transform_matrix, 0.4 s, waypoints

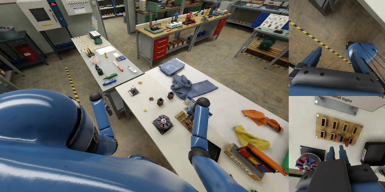R 572 -173 125, 0 1 -100, -11 -99 -1, 18. L 342 495 131, 5 4 -100, -7 -100 -5, 94. Base. Camera 100 30 862, 57 25 -78, 40 -92 0
right matrix: 0.993 -0.114 -0.002 0.572 -0.114 -0.993 0.008 -0.173 -0.003 -0.008 -1.000 0.125; gripper: 0.018
left matrix: 0.996 -0.073 0.050 0.342 -0.075 -0.996 0.042 0.495 0.046 -0.045 -0.998 0.131; gripper: 0.094
base: 0.000 0.000 0.000

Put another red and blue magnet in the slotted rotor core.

right matrix: 0.906 -0.424 -0.002 0.577 -0.424 -0.906 0.002 -0.183 -0.002 -0.001 -1.000 0.089
left matrix: 0.996 -0.073 0.050 0.342 -0.075 -0.996 0.041 0.495 0.047 -0.045 -0.998 0.131
